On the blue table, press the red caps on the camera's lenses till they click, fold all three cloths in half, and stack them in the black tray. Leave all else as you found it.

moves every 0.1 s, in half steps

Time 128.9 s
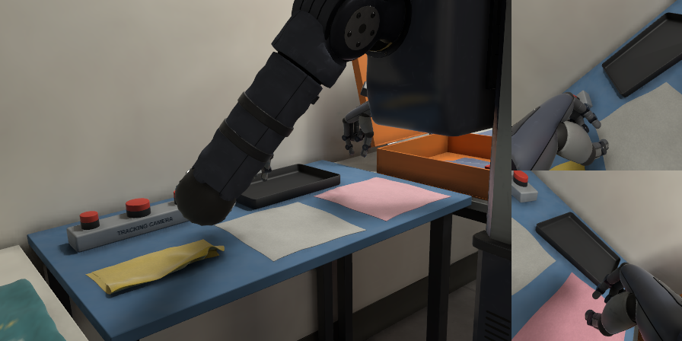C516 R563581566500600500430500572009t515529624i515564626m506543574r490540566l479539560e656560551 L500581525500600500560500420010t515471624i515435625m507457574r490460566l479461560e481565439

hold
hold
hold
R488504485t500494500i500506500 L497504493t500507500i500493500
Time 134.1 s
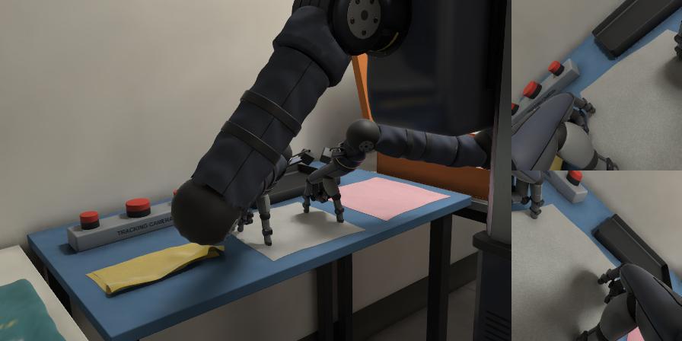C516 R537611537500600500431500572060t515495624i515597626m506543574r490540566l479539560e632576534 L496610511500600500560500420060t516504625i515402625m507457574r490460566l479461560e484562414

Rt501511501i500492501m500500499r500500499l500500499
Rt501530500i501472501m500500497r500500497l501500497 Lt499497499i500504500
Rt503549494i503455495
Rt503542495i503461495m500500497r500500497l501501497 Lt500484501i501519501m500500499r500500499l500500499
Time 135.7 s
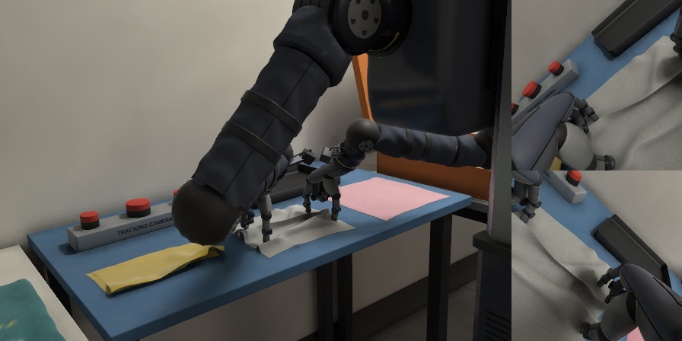C516 R537611538500600500431500572044t515508624i515591625m507544574r490541564l478539557e632576534 L496610510500600500560500420044t515496624i515418625m507457574r490460564l479461559e484562414

Rt500485498i500496500 Lt500498500i500482498
Rl500500502 Lt500496500
Rt500501501i500493501 Lt500490500i501510501m500500499
Rt501528501i502475499m500500497r500500498l501500499 Lt501476499i502530501m500500497r500499498l501499498
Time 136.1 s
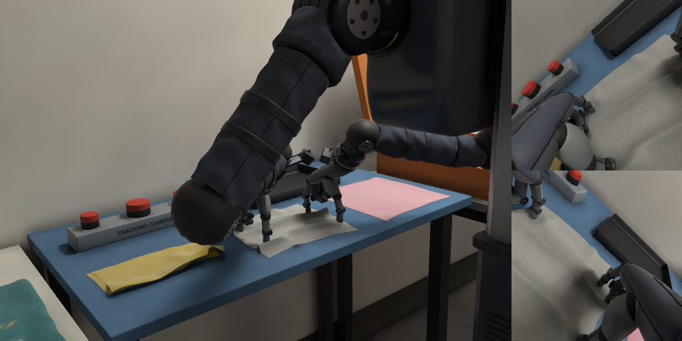C516 R537611538500600500431500572057t515495623i515590625m507544574r490541566l478539560e632576534 L496611510501600499560499420052t515497624i515403624m507457575r490460566l479461560e484562414

Rt502548496i503458493r500500497l501500497 Lt502463495i503543496r500500497
Rt504555489i505453486m500500497 Lt502469494i503537494m500500497l501500497
Rt504545487i504471488m500500497r500500497l501500497 Lt501482496m500500497r500500497l500500497
Rt502522492i502489497m500500497r500500497 Lt499496500i499504500m500500497r500500497
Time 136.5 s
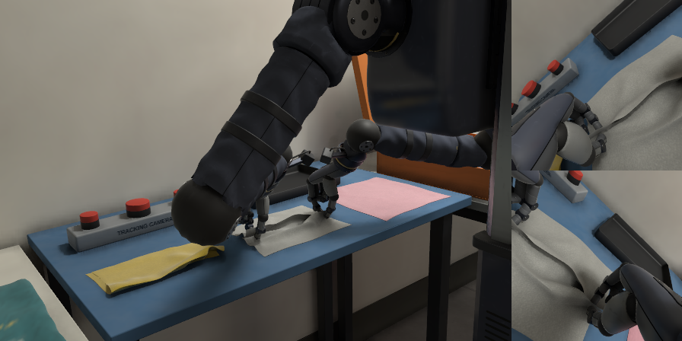C516 R537611537500600500431500572000t516535621i518550618m507544571r490540562l479539556e633576534 L496611510500600500560500420000t517463620i518444621m507457571r491460562l479461556e484562414

Rt501511497i501497501m500500497l501500498 Lt499502502i498498502m500500497l500500498
Rt501508498i500500502l500500499 Lt500504502i499496503
Rt499497501i497511504m500500502r499500502l500500501 Lt500511503i499489503m500500502r499500502l501500501
Rt499484502i497523505m500500505r499500504 Lt499518503i498482503m499500505l500500504
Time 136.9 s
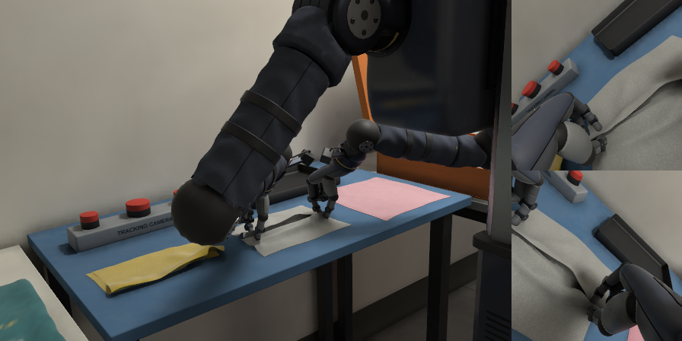C516 R537611537500600500431500572000t516536622i518552621m507544568r490540561l479539555e633576534 L496611510500600500560500420002t516466622i517442623m507457568r490460561l479461555e484562414

Rt499480502i497526504m500500502l499501504 Lt499519502i498480502r499499504
Rt499478502i499521502m500500502r500501503l500500503 Lt499518501i498481502m500500503r500499504
Rt499481501i499517501m499500502r500500502 Lt500514500i499484501m500500502r500500502l500500502
Rt499485501i499513501 Lt500510500i499485501r500500502
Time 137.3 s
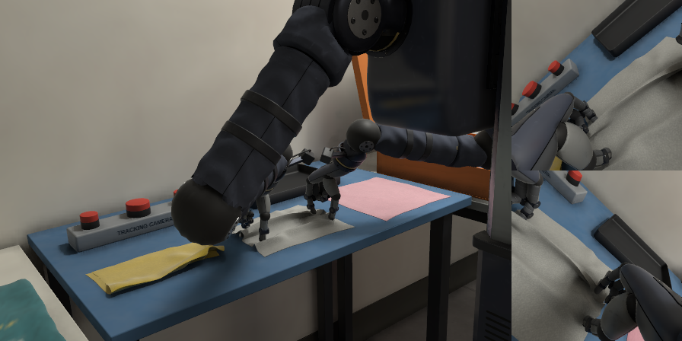C516 R537611537500600500431500572027t515518624i516576625m506544572r490541565l479539559e632576534 L496610510500600500560500420029t515485624i515427625m506457573r490460565l479461559e484562414

Rt499488500i499509500m500500502l500500501 Li499485501
Ri499506500 Lt500500501i499486500
Rt500498501i500503500 Lt500496500i499487500
Rt501512500i501490500m500500499r500500499l501500499 Lt500495500i499488500
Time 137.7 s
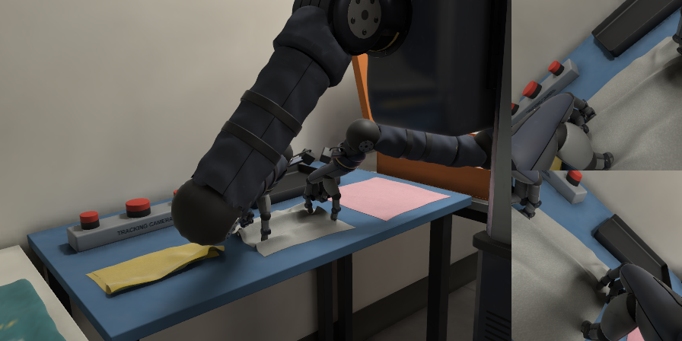C516 R537611537500600500431500572036t515513624i515584625m506544574r490540566l478539559e632576534 L496610510500600500560500420037t515490625i515420625m506457574r490460566l478461560e484562414

Rt502526496i502475497m500500497r500500497l501500497 Lt500491499i500505500r500500499
Rt503540488i504461489 Lt501481498i502519498m500500497r500500497l501500498
Rt504541486i504467488m500500497r500500497l501500497 Lt502472494i503531493
Rt502520494i502485495m500500497r500500497l501500498 Lm500500497r500500497l501500497
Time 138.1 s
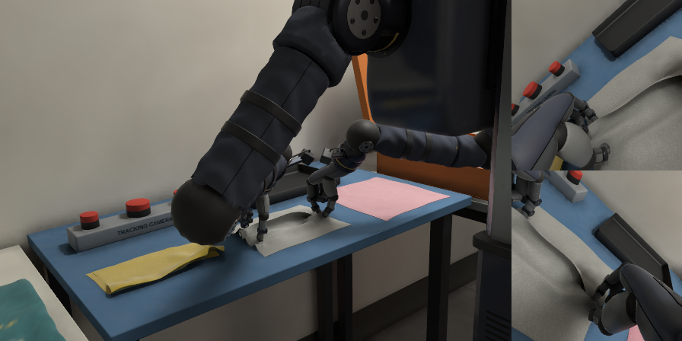C516 R537611537500600500431500572000t516540619i517555620m506544571r490540563l479539556e633576534 L495611511500600500560500420012t516472622i516433624m506457572r490460564l479461558e484562414

Rt501507499i501497500m500500497l501500498 Lt501489498i502514497m500500497r500500497
Rt500501501i500501501m500500497r500500497l500500498 Lt500501501i500500502m500500497l501500497
Rt500499501i500502501r500500499 Lt499502502i499498502m500500498l500500499
Rt499492502i499506502m500500502r500500502l500500501 Lt499506502i498493503m500500502r500500501l500500501
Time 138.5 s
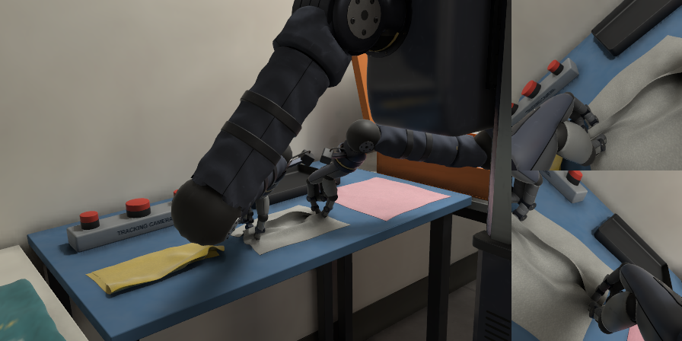C516 R537611537500600500431500572000t516541621i517557622m507544568r490540560l479539554e633576534 L496611510500600500560500420000t516464621i517445622m506457568r490460561l479461555e484562414

Rt499485503i499511503m500500505r500500504l500500503 Lt499511503i498487503m500500502r500499503
Rt499484503i498512503m500500505 Lt499512503i498486503m500500502r500500504l500501503
Rt499485503i498512503m500499504 Lt499512503i498486503m500500502r500500502l500500502
Rt499487503i498509502m500500502r500500502l500500502 Lt500510502i499488502m500500502r500500502l500500502
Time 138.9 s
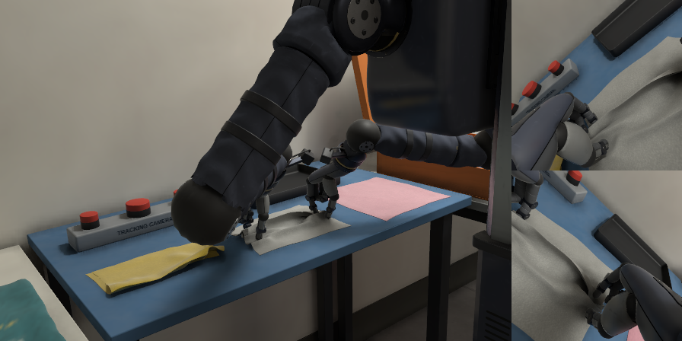C516 R537611537500600500431500572010t516530623i516566625m507544573r490540563l479539557e633576534 L496610511500600500560500420011t515472624i516436624m506457571r490460565l479461558e484562414

Rt499487502i499508501r500500502 Lt500509501i499489502m500500502
Ri499507501l500500502 Lt500509500i499489501m500500502r500500501
Rt499488501r500500501 Lm500500502
Li499490501
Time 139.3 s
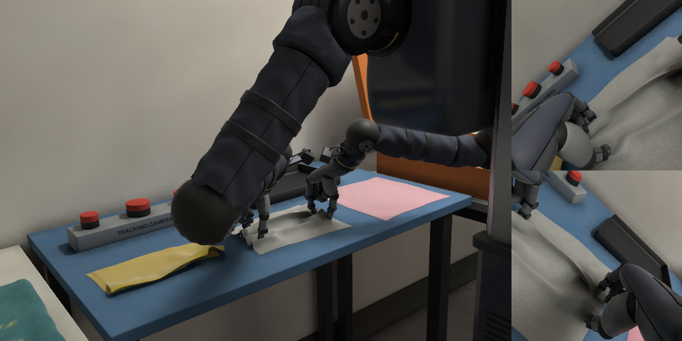C516 R536611537500600500431499572018t515525624i515572626m507544574r490540565l478539559e632576534 L496610510500600500560500420020t515479624i516432625m506457574r490460566l478461559e484562414

Rt500502501i500494500 Lt500495500i499500501
Ri500493499 Li499502501
R503506499t500504500i500492499 L499504502i500503500
Rt500506500i500494500 L498504499t500495500i500504500
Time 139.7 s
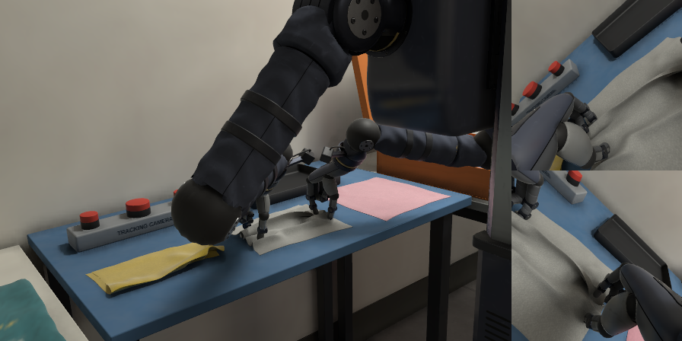C516 R537610537500600500431500572015t515525625i515566625m507544574r490540566l478539559e632576534 L496610511500600500560500420015t515475624i515433625m506457574r490460566l478461559e484562414

Rt501510498i502491498 L498504499t500496500i500504500
R499506502t503528490i505474490m500500497r500501498l501500498 Lt500496500
Rt505542480i508462479r500500497 Lt501493499i501508498
Rt503531486i503476487m500500497l501500497 Lt502477492i504525491m500500497r500500498l501500498
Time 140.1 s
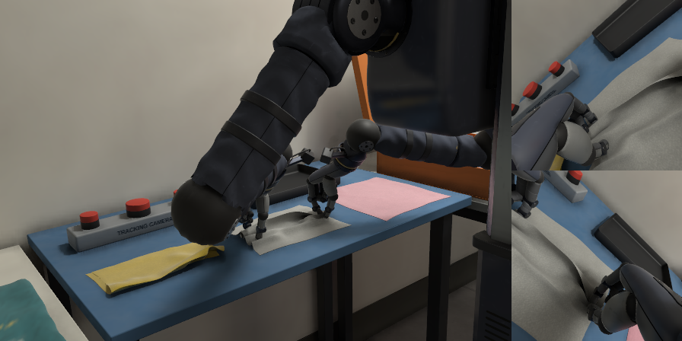C516 R537611537500600500431500572000t516538622i519551621m507544572r490540564l479539558e633576534 L496610511500600500560500420009t515470624i515435626m506457574r490460566l478461559e484562414

Rt502521492i501485493m500500497r500500497 Lt504465484i507536482r500500497
Rt502516494i502488495m500500497r500500497l501500498 Lt503475489i505524488m500500497l501500497
Rt501512496i500492497m500500497r500500497l500500498 Lt501483493i503516493m500500497r500500497
Rt500508498i499495499m500500497r500500497l500500498 Lt501488496i502512496m500500497r500500497l501500497
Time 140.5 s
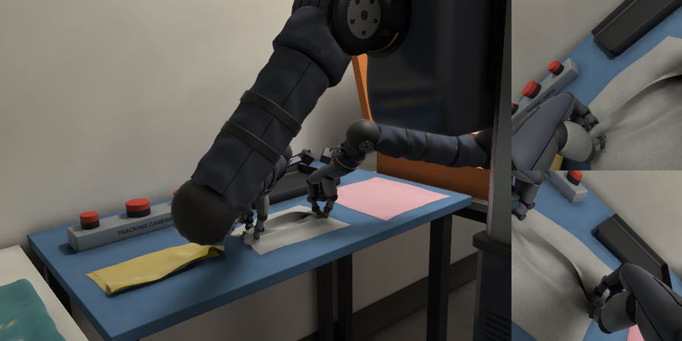C516 R537611537500600500431500572000t516538622i519552622m507544568r490540561l479539555e633576534 L496611510500600500560500420000t516461622i517446623m506457571r490460563l479461556e484562414

Rt500504499i498498500m500500497l500500498 Lt500492498i501508498m500500497
Rt501509497i501493498m500500497r500501498l500501498 Lt500490497i502510497m500500497r500500497l500500498
Rt502512496i502490496m500500497l500501498 Lt500488496i502511496m500500497l500500498
Rm500501498r499501498 Li502512496m500500497r500499497
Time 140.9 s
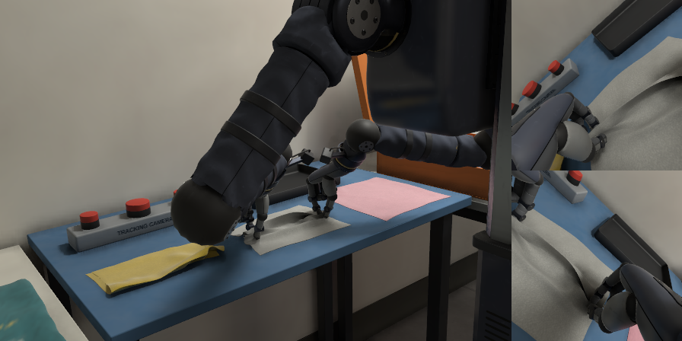C516 R537611537500600500431500572000t515538623i517552623m507544564r491540558l479540552e632576534 L496610510500600500560500420000t516462623i517446624m507456567r490460559l479461554e484562414

Rl500501499 Lm500500497l500499498
Rm500501499r499501499l500501499 Li502512495
Rr500502499 Lt500486496i502512495m500499498r499499498
Ll500499499
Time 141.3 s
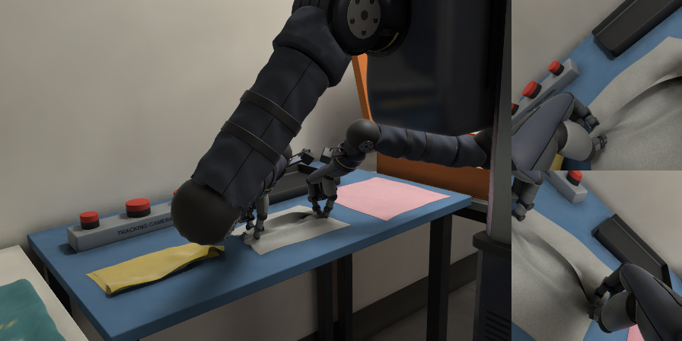C516 R537611537500600500431500572000t515538623i518552623m507545563r490542556l478541551e632576534 L496610511500600500560500420000t516462623i517447624m507456564r490459557l479460552e484562414

R500496500 L500494500r499499499
R500482500 L500482500i502513495r500498499l500499499
R498466499t501513496e491496511 L501468503t501486495l500499500
R498456499e486494515 L502458501e485490509
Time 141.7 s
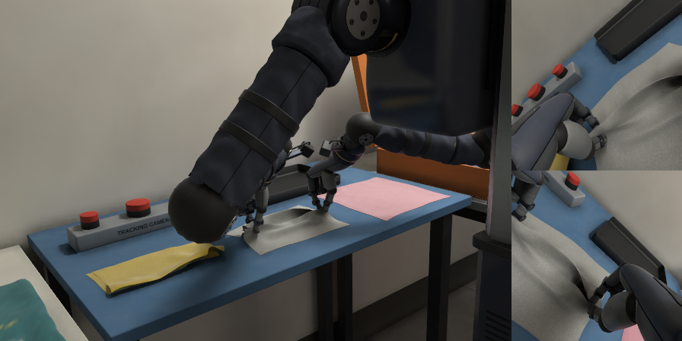C516 R537606537500600500431500572000t515538623i518553623m507545563r490542556l478541551e632576535 L496605511500600500560499420000t516462624i516446624m507455563r490457556l478458551e483562414

R500458500i501490496 L503458499i503514494
R498468499i501489496 L502466501
R498480499 L500480500
Rt502513495 L500492500
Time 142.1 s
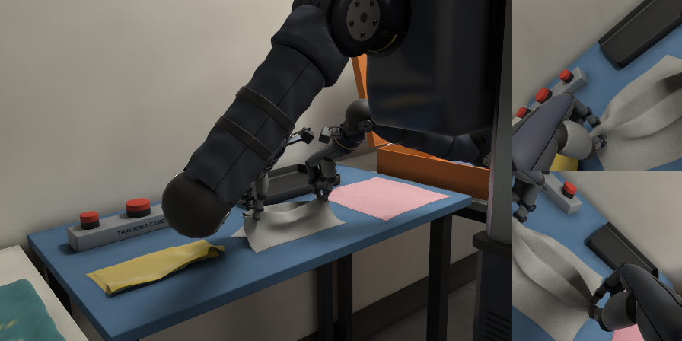C516 R536600537500600500431500572000t515538623i517552624m507545563r490542556l478541551e629575536 L496599511500600500560500420000t517462624i518446625m507455563r490457556l478458551e481560416

R500498500t502514495i502488495
hold
hold
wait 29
R498480503 L497480505502500501500
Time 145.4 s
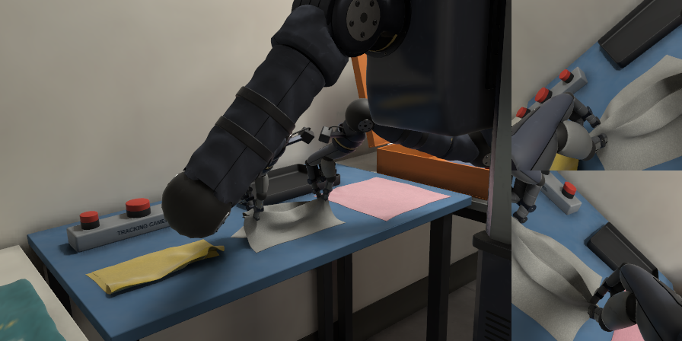C516 R536599537500600500431500572000t514538623i517552624m507545563r490542556l478541551e629575536 L496599511500600500560500420000t517462624i518446625m507455563r490457556l478458551e481560416

R495458508503500502500 L495458508503500502500
R491438513505500503500 L491440513505500503500
R490428520505500503500 L487430520507500504500
R484428525508500505500 L484430528508500505500
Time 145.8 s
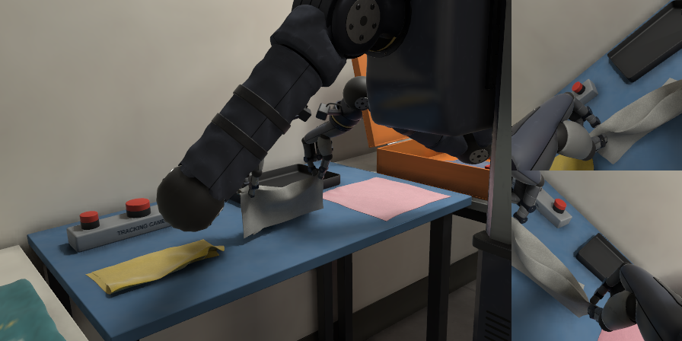C516 R534585541497600504431495572000t514538623i517552624m507545563r490542556l478541551e624574539 L493585515497600504560505420000t517462624i518446625m507455563r490457556l478458551e478559420

R478438534512500508500e469482530 L480438535510500507500
R476450541513500509500e475480531 L477450540513500509500
R473460545515500510500e483482527 L472460544515500510500
R476472537513500509500 L476472537513500509500
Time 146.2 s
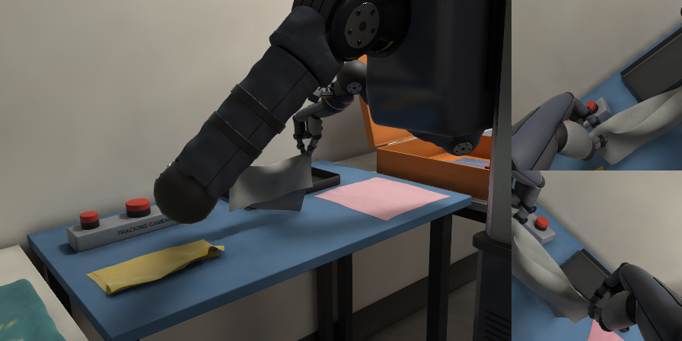C516 R528575550490599514432483571000t514538623i517552624m507545563r490542556l478541551e618570546 L488574524491599514559517421000t517462624i518446625m507455563r490457556l478458551e476559427

R483482527510500507500 L483482527510500507500
R491492513 L491492513
R500498504
L500500500502500501500
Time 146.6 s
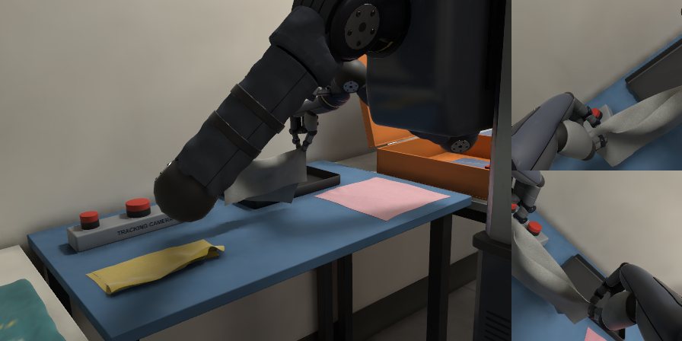C516 R526573553488598517432479570000t514538623i517552624m507545563r490542556l478541551e617569547 L486573527489598517559521422000t517462624i518446625m507455563r490457556l478458551e475559429

hold
hold
hold
hold
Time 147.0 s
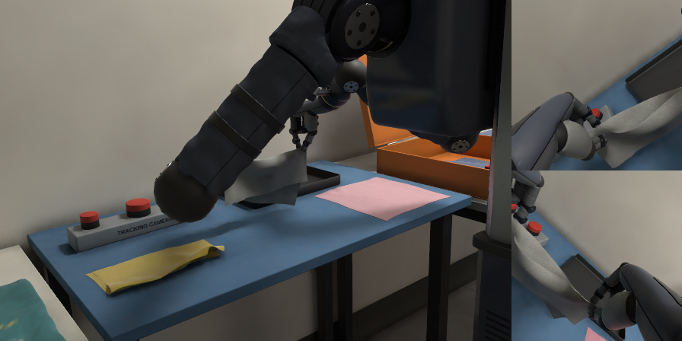C516 R526573553488598517432479570000t514538623i517552624m507545563r490542556l478541551e617569547 L486573527488598518559521422000t517462624i518446625m507455563r490457556l478458551e475559429

hold
hold
hold
hold
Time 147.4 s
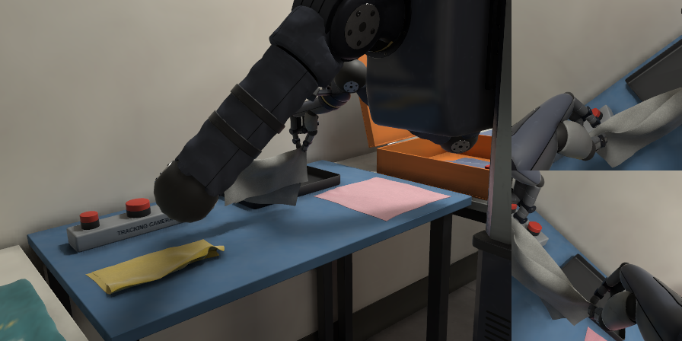C516 R526573553488598517432479570000t514538623i517552624m507545563r490542556l478541551e617569547 L486573527488598518559521422000t517462624i518446625m507455563r490457556l478458551e475559429

hold
hold
hold
hold
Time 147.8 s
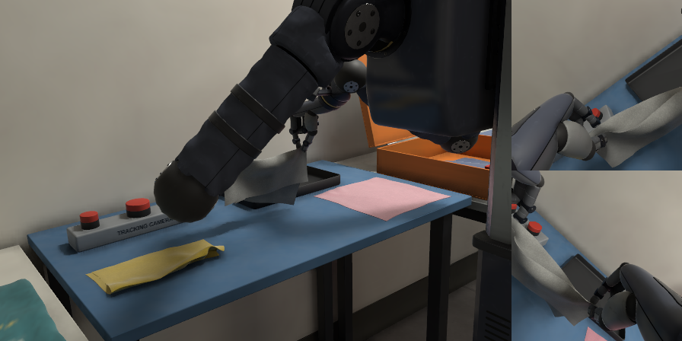C516 R526573553488598517432479570000t514538623i517552624m507545563r490542556l478541551e617569547 L486573527488598518559521422000t517462624i518446625m507455563r490457556l478458551e475559429

hold
hold
hold
hold
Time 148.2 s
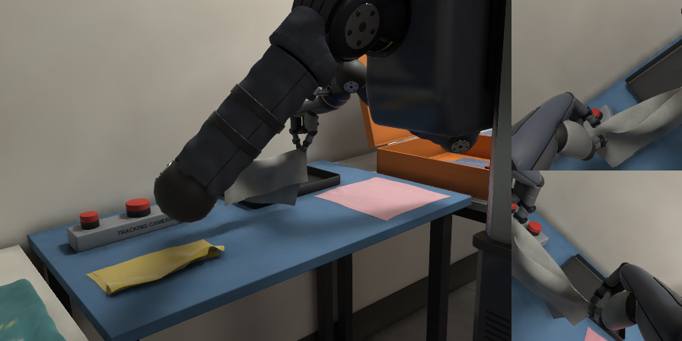C516 R526573553488598517432479570000t514538623i517552624m507545563r490542556l478541551e617569547 L486573527488598518559521422000t517462624i518446625m507455563r490457556l478458551e475559429

hold
hold
hold
hold
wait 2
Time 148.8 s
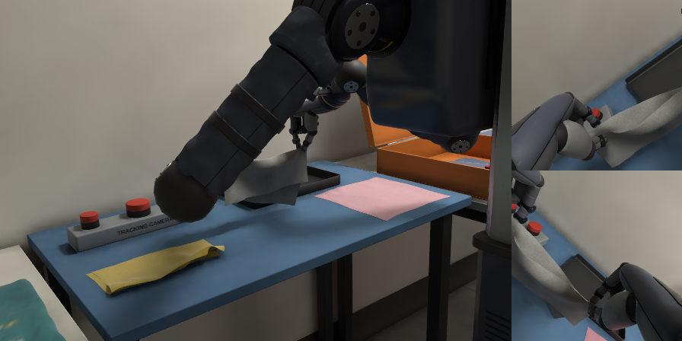C516 R526573553488598517432479570000t514538623i517552624m507545563r490542556l478541551e617569547 L486573527488598518559521422000t517462624i518446625m507455563r490457556l478458551e475559429

R490498515503500502500 L490496515503500502500
R478494534507500504500 L480494535505500503500e494496520
R469490551508500505500 L470492550508500505500
R464490560510500507500 L462490559510500507500
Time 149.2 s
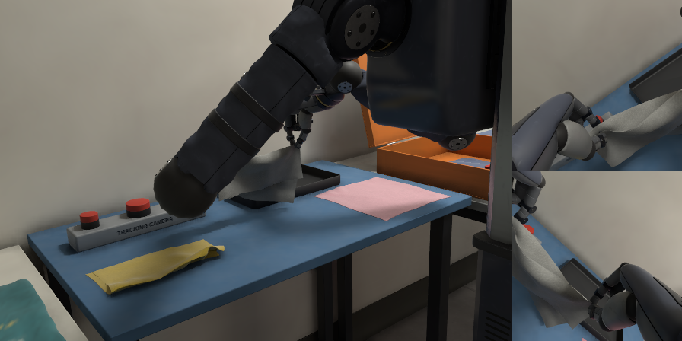C516 R522572560486597521433475569000t514538623i517552624m507545563r490542556l478541551e616567549 L482572533486597521558526423000t517462624i518446625m507455563r490457556l478458551e475559433

R461492560512500508500 L461490560510500507500
R465494554512500508500 L464494555513500506500
R482508529508500505500 L482510529509500504500
R499526502505500503500e514506497 L500526500505500503500
